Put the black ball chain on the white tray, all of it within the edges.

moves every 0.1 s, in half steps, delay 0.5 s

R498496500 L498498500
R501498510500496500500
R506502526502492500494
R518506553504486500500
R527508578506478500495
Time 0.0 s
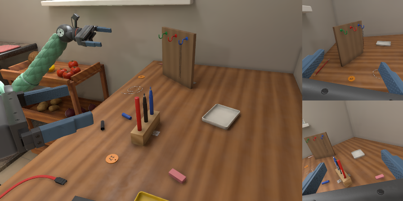C530 R466547328579507561561503421110e363479203 L444555498596507474473533410110e293630502

R533510596506474500500
R535510604506476500496 L496496500
R535508608502478502500
R533506608500480504495
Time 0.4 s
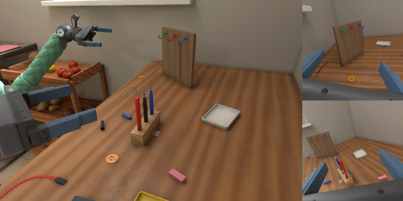C530 R468548333576506565565504424104e368484203 L444555498596507474473533410110e293630502

R531504608498484504500 L496496500
R531506604498488504500
R528504594496492504495
R526502584494494506500
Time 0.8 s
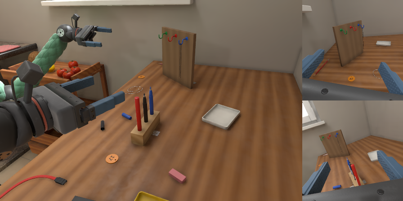C530 R477551354564504577577507436095e387503207 L444555498596507474473533410110e293630502

R523500573494496506500
R523498577494498504495 L496496500
R526502580492500505500
R526502588490500507495e572568583
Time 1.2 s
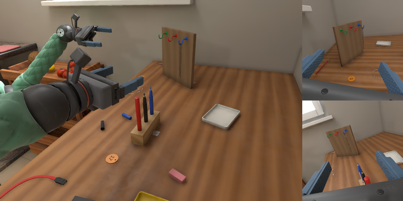C530 R485553378555508583583509444085e405523216 L444555498596507474473533410110e293630502

R530504592489502509500e575560593
R533506598487504511495
R535504600483506509500 L496496500
R537506604481510511494
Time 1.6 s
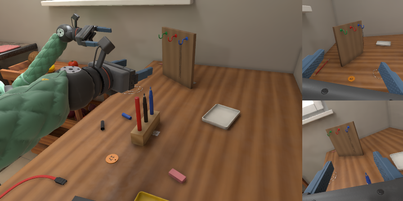C530 R490553392554513583583510445080e418538228 L444555498596507474473533410110e293630502

R539508600479512511500
R541510601479514511494
R545512597477516512500
R544516593475516514494
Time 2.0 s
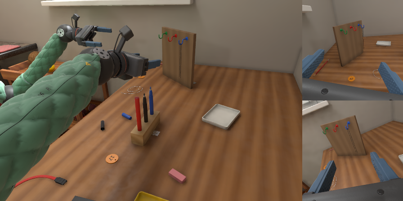C530 R497555412554525580581510443070e433547247 L444555498596507474473533410110e293630502

R546520589473518514500
R545522577475518512500
R536518558481516509500
R524512534486512505500
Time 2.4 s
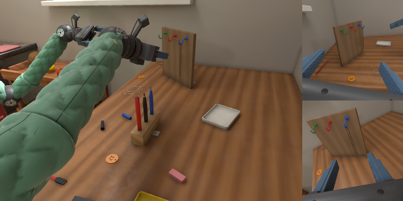C530 R507558433558541570575507434058e447550272 L444555498596507474473533409110e293630502

R511506515492506503500
R502498504498502500497
hold
hold
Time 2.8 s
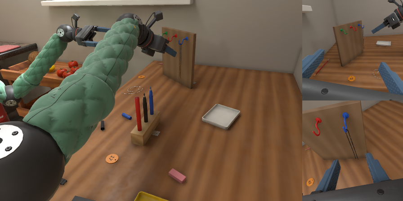C530 R516562450560557555567502425052e455549297 L444555498596507474473533409110e293630502

L498498500
R498498502
hold
hold
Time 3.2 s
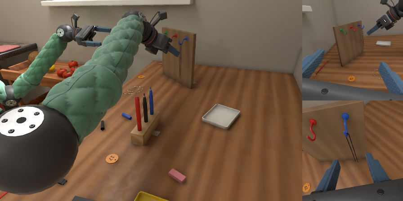C530 R518564452561560552565500424049e456548301 L444555498596507474473533410110e293630502

hold
hold
hold
R496492500
R494492500
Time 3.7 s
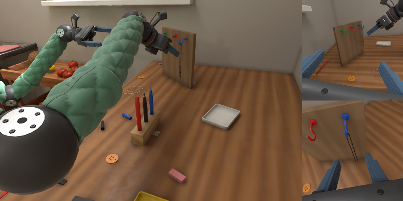C530 R518564452561560552565500424049e456548301 L444555498596507474473533410110e293630502

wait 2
R498496500
R498496500500500500497
R504502506
R511510511500500500496
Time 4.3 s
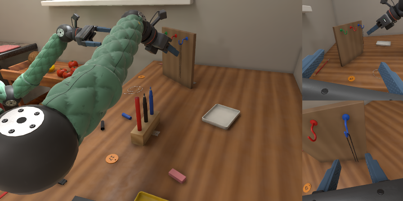C530 R518563452561560552565500424049e456548301 L444555498596507474473533410110e293630502

R521522521
R530528526498500500495
R534532530
R532532530500500500497
R528528524
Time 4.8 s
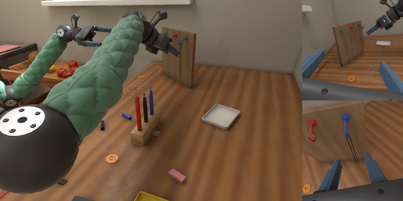C530 R519565453561560552565500424042e456549303 L444555498596507474473533410110e293630502

R521520519
R511510511
hold
hold
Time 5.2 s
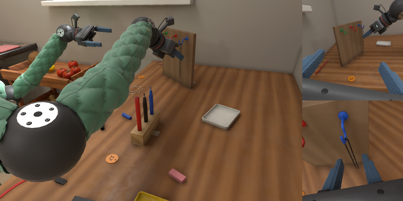C530 R526572459561561551565500424034e457551309 L444555498596507474473533410110e293630502

R498496500500500500466
hold
hold
hold
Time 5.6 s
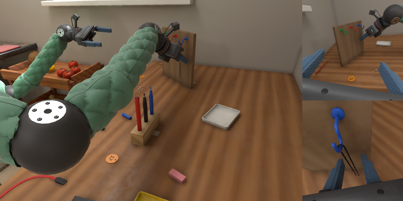C530 R529575461561560552565500424034e457553313 L444555498596507474473533410110e293630502

hold
hold
hold
hold
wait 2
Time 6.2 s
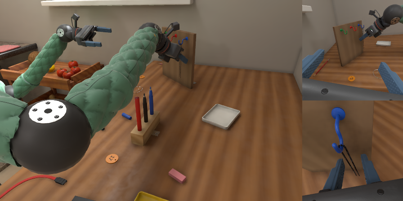C530 R530575461561560552565500424032e457553313 L444555498596507474473533410110e293630502

hold
R487488493
R479478485
R470466476
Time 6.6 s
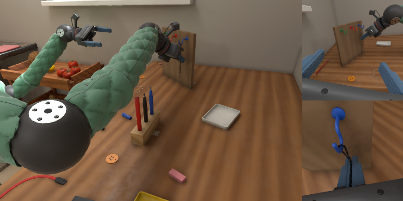C530 R530575461561560552565500424002e457553313 L444555498596507474473533410110e293630502

R466460474500500498500
R470452478
R479446487
R489442493
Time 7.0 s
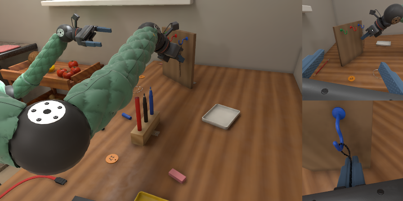C530 R528573460561560552565500424002e457552311 L444555498596507474473533410110e293630502

R494442498
R498440500
R496440500
R490446495
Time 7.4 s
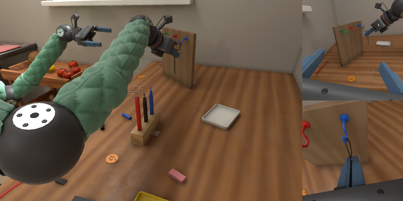C530 R522565455561560552565500424002e457549306 L444555498596507474473533410110e293630502

R483454489
R477468484
R473486482
R483494487
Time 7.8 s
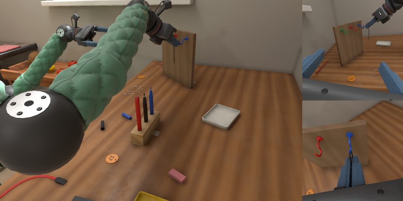C530 R522553455561560552565500424002e457544306 L444555498596507474473533410110e293630502

hold
hold
R496498500
hold
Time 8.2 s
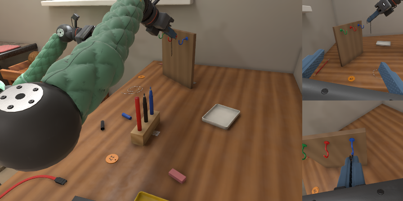C530 R518547451561560552565500424002e457541303 L444555498596507474473533410110e293630502

hold
hold
hold
hold
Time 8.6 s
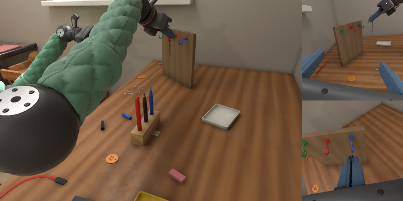C530 R518547451561560552565500424002e457541302 L444555498596507474473533410110e293630502

hold
hold
hold
hold
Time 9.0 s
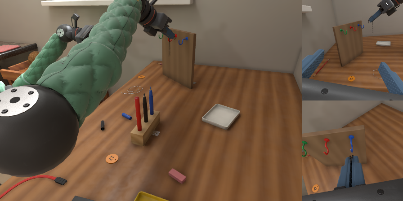C530 R517547451561560552565500424002e457541302 L444555498596507474473533410110e293630502

hold
hold
hold
R503500492500502500500
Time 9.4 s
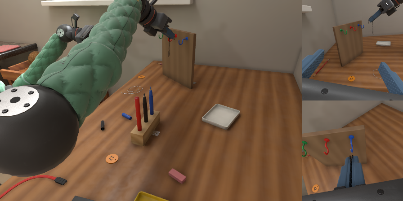C530 R517547451561560552565500424002e457541302 L444555498596507474473533410110e293630502

R513506479
R525514460500502500500
R534520446500504500500
R546526433500506502500
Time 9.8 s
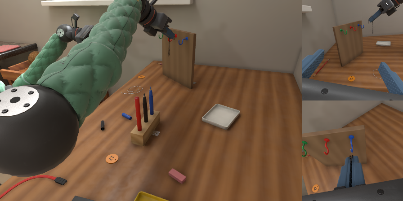C530 R517547451561560552565500424002e457541302 L444555498596507474473533410110e293630502

R551530424498506502500
R551534422
R551534422498504500500
R553532420500506500500
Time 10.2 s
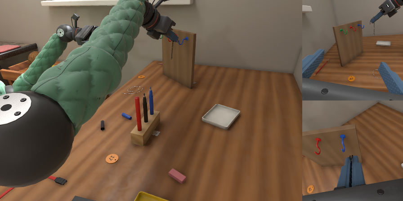C530 R523551444562560550563500422002e456542296 L444555498596507474473533410110e293630502

R555532418500506502500
R553534420498506502500
R553532420498506500500
R551536424498506500500
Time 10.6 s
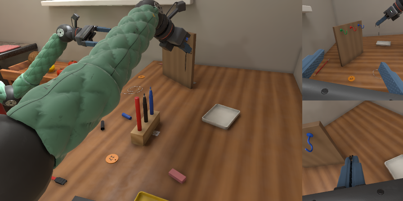C530 R534558428563561548561500420002e453544286 L444555498596507474473533410110e293630502

R549538426
R540544439500504500500
R529552454500504500500
R512558477
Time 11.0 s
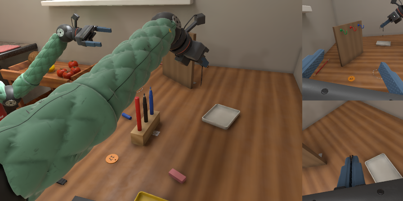C530 R545566411564562545557500418002e449545276 L444555498596507474473533410110e293630502

R505560490
R500558500
R500552504
R501546508
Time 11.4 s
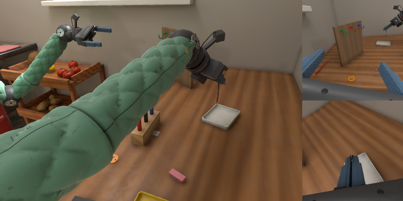C530 R554576399565563543555500416002e447547271 L444555498596507474473533410110e293630502

R503542508
R505542510
R505540508
R505534508
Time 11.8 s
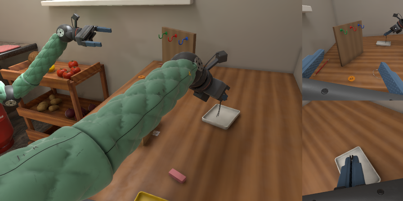C530 R556588397565563542554500416002e446551271 L444555498596507474473533410110e293630502

R502526506
R498514504e505506518
hold
hold
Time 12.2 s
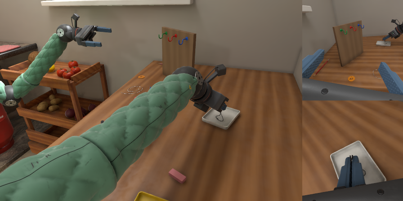C530 R557598399565563542554500416002e446555274 L444555498596507474473533410110e293630502

hold
R498496502500500500533
R498496502
hold
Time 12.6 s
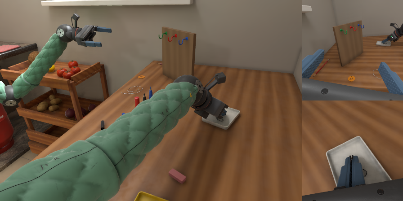C530 R558602400565563542554500416002e446556275 L444555498596507474473533410110e293630502

hold
R496492498
R492484497
R487474493
R483462491
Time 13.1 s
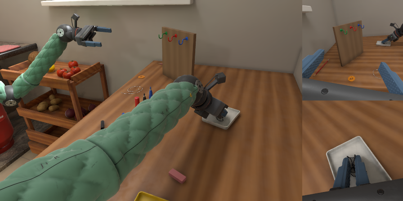C530 R558602400565563542554500416032e446556275 L444555498596507474473533410110e293630502

R477454490500500500510
R471440484
R462430477500500500521
R458426475
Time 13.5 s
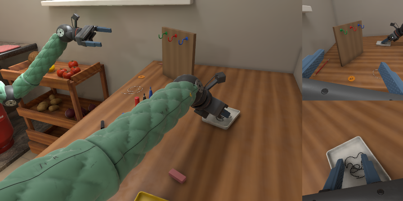C530 R557601399565563542554500416035e446555273 L444555498596507474473533410110e293630502

R460428475500500500504
R469440482
R477460490
R488480495
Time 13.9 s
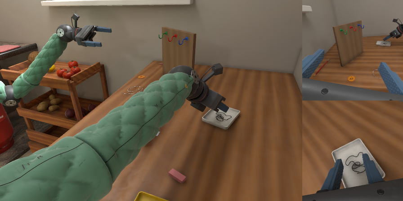C530 R552591397565563542554500416054e444550267 L444555498596507474473533410110e293630502

hold
R498496500
hold
hold
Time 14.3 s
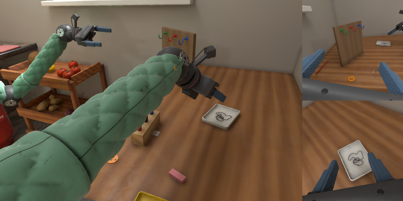C530 R545578392565563542554500416060e442546261 L444555498596507474473533410110e293630502

hold
hold
hold
hold
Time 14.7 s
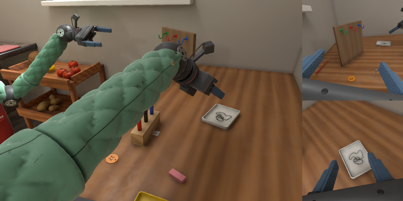C530 R545577391565563542554500416060e442546260 L444555498596507474473533410110e293630502

hold
hold
hold
hold
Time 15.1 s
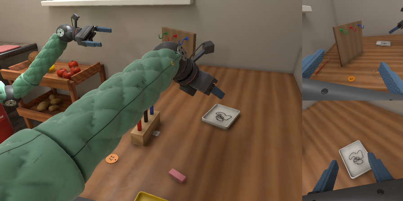C530 R545577391565563542554500416060e442546260 L444555498596507474473533410110e293630502

hold
hold
hold
hold
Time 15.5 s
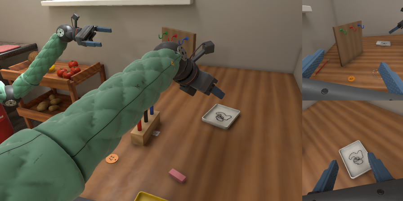C530 R545577391565563542554500416060e442546260 L444555498596507474473533410110e293630502

done
